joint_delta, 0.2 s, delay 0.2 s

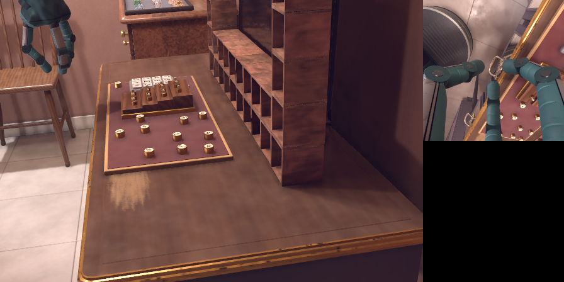R joints 14 16 72 29 -112 48, 431 -32 872, 7 -1 -100, 53 -84 4, 29, tips 0 -23 152, 20 11 153, -20 11 153. Torso joints 834. Base. Camera -327 -825 1143, 80 45 -41, 47 -88 -5

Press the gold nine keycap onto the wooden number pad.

R501499503500498500501t500500500i500500500m500500500 B579500500
